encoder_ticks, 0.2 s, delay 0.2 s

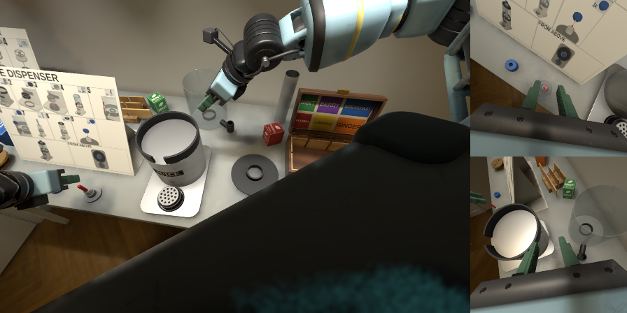R joints 135 51 -119 115 -97 37 25, 537 -157 219, 45 45 -77, 70 -71 -1, 40. L joints 88 57 -78 114 -128 63 47, 549 250 115, 53 -14 -84, -26 -97 0, 33. Torso joints 446. Base. Camera 152 -34 547, 49 -27 -83, -48 -88 0
3579,2626,695,3362,939,2464,2337,40,3054,2699,1163,3341,595,2770,2578,33,446,0,0,2048

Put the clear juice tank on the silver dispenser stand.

3479,2633,812,3133,1250,2543,1841,40,3060,2703,1167,3347,598,2775,2577,33,444,0,0,2048
